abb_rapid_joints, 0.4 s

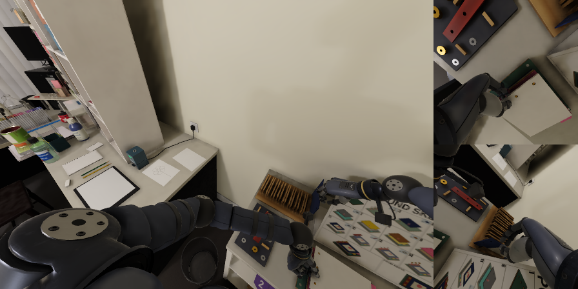R joints 88 45 -109 80 118 -41 -62, 601 -203 196, 15 -8 -99, 20 98 -5, 2, tips 16 40 122, 23 58 124, 6 57 124, -10 40 64, -21 39 58. L joints 42 -2 -81 76 51 -68 153, 383 -213 56, -15 -84 -52, -9 -51 85, 0, tips 14 -41 123, 24 -55 126, 7 -55 126, -10 -43 56, -22 -41 51. Torso joints 798. Base. Camera 124 41 740, 67 37 -64, 48 -88 0
T_ROB_R: MoveAbsJ [88.1,44.7,-109.2,80.2,118.1,-41.2,-61.7], vmax, fine, tool0;
T_ROB_R: g_MoveTo 2.4;
T_ROB_R: Set_thumb [15.9,40.2,122.1];
T_ROB_R: Set_index [22.9,57.8,124.4];
T_ROB_R: Set_middle [6.1,57.4,123.8];
T_ROB_R: Set_ring [-9.7,40.1,64.4];
T_ROB_R: Set_little [-21.5,38.9,58.3];
T_ROB_L: MoveAbsJ [42.4,-1.9,-80.6,75.8,51.2,-67.6,152.6], vmax, fine, tool0;
T_ROB_L: g_MoveTo 0.0;
T_ROB_L: Set_thumb [14.5,-40.7,123.4];
T_ROB_L: Set_index [23.8,-55.2,126.1];
T_ROB_L: Set_middle [6.8,-55.2,126.4];
T_ROB_L: Set_ring [-10.5,-43.1,56.0];
T_ROB_L: Set_little [-22.0,-41.5,50.7];
Set_torso [798.1];
Set_base [0.0,0.0,0.0];

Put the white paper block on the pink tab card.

T_ROB_R: MoveAbsJ [83.6,36.8,-104.7,65.4,121.4,-45.7,-73.8], vmax, fine, tool0;
T_ROB_R: g_MoveTo 13.3;
T_ROB_R: Set_thumb [15.1,32.5,124.1];
T_ROB_R: Set_index [23.8,60.6,125.3];
T_ROB_R: Set_middle [6.1,61.1,125.0];
T_ROB_R: Set_ring [-9.8,40.2,65.2];
T_ROB_R: Set_little [-21.4,39.0,59.7];
T_ROB_L: MoveAbsJ [44.8,-3.5,-83.3,74.7,51.7,-69.5,155.3], vmax, fine, tool0;
T_ROB_L: Set_thumb [16.4,-60.1,115.0];
T_ROB_L: Set_index [20.8,-42.3,120.8];
T_ROB_L: Set_middle [5.6,-43.9,120.9];
T_ROB_L: Set_ring [-10.2,-43.0,55.8];
T_ROB_L: Set_little [-21.5,-41.5,50.7];
